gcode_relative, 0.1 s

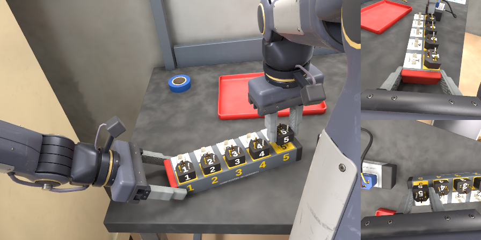R 440 -237 75, 1 0 -100, -35 94 0, 32. L 381 -29 23, 29 -77 -57, -94 -35 0, 75. Camera 1 -165 489, 75 19 -63, 11 -98 -17

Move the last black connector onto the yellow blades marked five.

T1 G91 G1 X0.0 Y0.0 Z0.0 A0.0 B0.0 C0.0 S0.2
T2 G91 G1 X0.0 Y0.0 Z0.0 A0.0 B0.0 C0.0 S64.8
